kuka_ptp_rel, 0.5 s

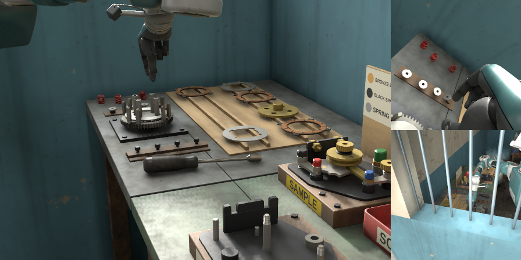R joints 86 59 -99 133 78 -42 0, 375 -33 109, 4 5 -100, 26 96 6, 18, tips 15 23 124, 15 70 126, 7 44 74, -10 40 66, -22 39 60. Torso joints 669. Base. Camera -208 -1208 411, 49 81 -33, 85 -52 -3

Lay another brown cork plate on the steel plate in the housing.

PTP_REL {A1 -1.30, A2 -15.06, A3 1.43, A4 -20.20, A5 8.52, A6 3.63, A7 -8.80}
GRIP(18.3)
SET_torso({t1 -1.2})
